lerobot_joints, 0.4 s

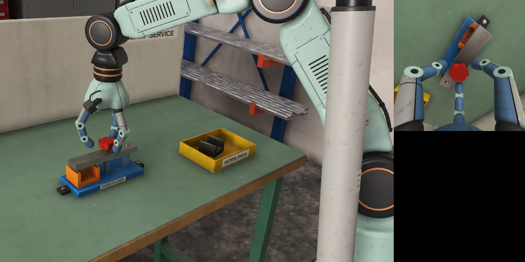R joints -32 23 83 -7 64 27, 450 279 96, 0 0 -100, 99 13 0, 54, tips 0 -35 146, 30 17 147, -31 17 147. Torso joints 145. Base. Camera -306 719 536, 66 -63 -42, -65 -75 11
{"j1.pos": -32.2, "j2.pos": 22.9, "j3.pos": 83.2, "j4.pos": -6.6, "j5.pos": 64.3, "j6.pos": 27.0, "grip.pos": 38, "thumb_x.pos": 0.0, "thumb_y.pos": -35.1, "thumb_z.pos": 146.3, "index_x.pos": 30.3, "index_y.pos": 17.2, "index_z.pos": 146.6, "middle_x.pos": -30.8, "middle_y.pos": 17.5, "middle_z.pos": 146.7, "t1.pos": 144.8, "forward.pos": 0.0, "left.pos": 0.0, "turn_left.pos": 0.0}

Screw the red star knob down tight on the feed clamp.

{"j1.pos": -32.2, "j2.pos": 22.9, "j3.pos": 83.2, "j4.pos": -6.6, "j5.pos": 64.4, "j6.pos": -24.0, "grip.pos": 38, "thumb_x.pos": 0.0, "thumb_y.pos": -35.6, "thumb_z.pos": 146.2, "index_x.pos": 29.9, "index_y.pos": 17.3, "index_z.pos": 146.6, "middle_x.pos": -30.9, "middle_y.pos": 17.8, "middle_z.pos": 146.6, "t1.pos": 144.8, "forward.pos": 0.0, "left.pos": 0.0, "turn_left.pos": 0.0}
